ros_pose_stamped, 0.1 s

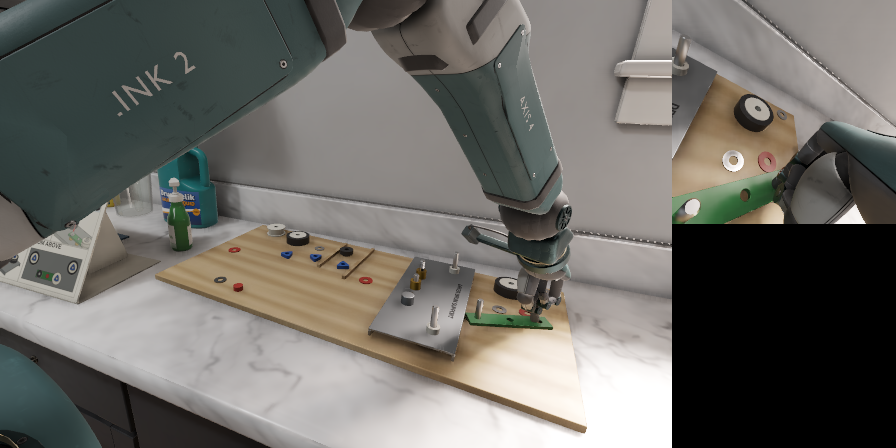R 707 -201 30, 1 -1 -100, 95 -31 1, 0, tips 21 44 80, 16 56 127, 6 44 75. Base. Camera 103 -232 362, 76 55 -34, 60 -80 3
pose: {position: {x: 0.7074, y: -0.2006, z: 0.0304}, orientation: {x: 0.810, y: 0.587, z: 0.001, w: 0.004}}
gripper: {position: 0.0000}
thumb: {thumb_x: 0.0214, thumb_y: 0.0444, thumb_z: 0.0801}
index: {index_x: 0.0159, index_y: 0.0557, index_z: 0.1266}
middle: {middle_x: 0.0059, middle_y: 0.0435, middle_z: 0.0747}
base: {forward: 0.0000, left: 0.0000, turn_left: 0.000}

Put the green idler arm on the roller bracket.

pose: {position: {x: 0.7069, y: -0.1888, z: 0.0262}, orientation: {x: 0.808, y: 0.589, z: 0.001, w: -0.002}}
thumb: {thumb_x: 0.0214, thumb_y: 0.0445, thumb_z: 0.0801}
index: {index_x: 0.0161, index_y: 0.0549, index_z: 0.1264}
middle: {middle_x: 0.0057, middle_y: 0.0431, middle_z: 0.0751}
